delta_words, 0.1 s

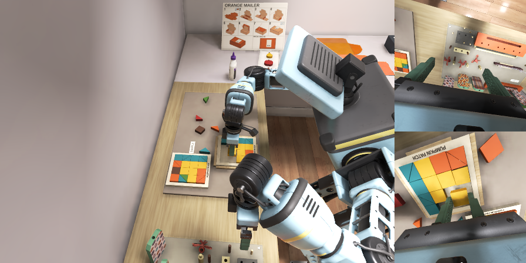R 110 954 842, -1 100 -1, -15 -1 -99, 35. L 91 707 368, 0 100 0, -11 0 -99, 110. Base. Camera 1831, -3 70 71, 100 4 0

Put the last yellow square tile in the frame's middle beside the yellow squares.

R right 5 down 7 away 15 ccw 3 close 8 L right 0 B500500500
